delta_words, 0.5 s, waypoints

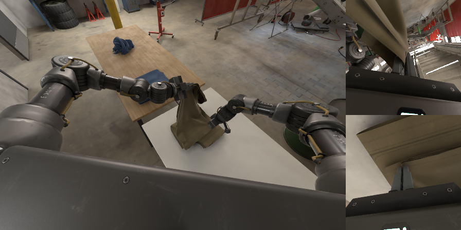R 270 725 367, -10 99 13, -82 -1 -58, 2. L 99 438 459, 78 32 54, -30 -58 76, 6. Base. Head 8 58. Camera 777, 0 85 53, 100 0 0

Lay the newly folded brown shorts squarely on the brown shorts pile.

R right 4 up 20 away 3 tipaway 0 open 1 L right 0 tipaway 0 close 1 B500500500
